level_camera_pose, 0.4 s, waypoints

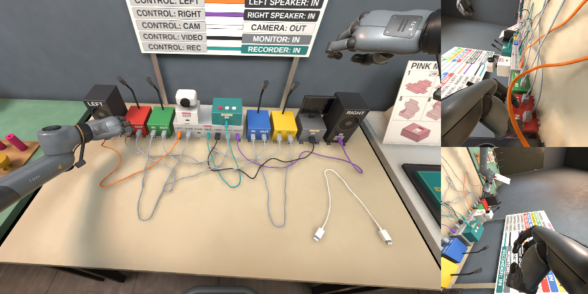R 270 206 428, 3 68 73, -93 -26 28, 9, tips 17 29 107, 26 64 109, 6 44 75, -13 40 67. L -364 541 540, 4 67 74, -94 27 -19, 12, tips 16 -26 124, 25 -66 125, 6 -44 75, -13 -40 66. Base. Head 0 50. Camera 600, 0 77 64, 100 0 0
R567551357503568573407474528009t500500500i500500500m500500500r500500500 L409635385504567574406527481012t500500500i500500500m500500500r500500500 B500500500 E500500

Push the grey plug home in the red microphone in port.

R567551357503568573407474528008r500500499 L409640386504567574406527480012t500499500m500501499 E500499
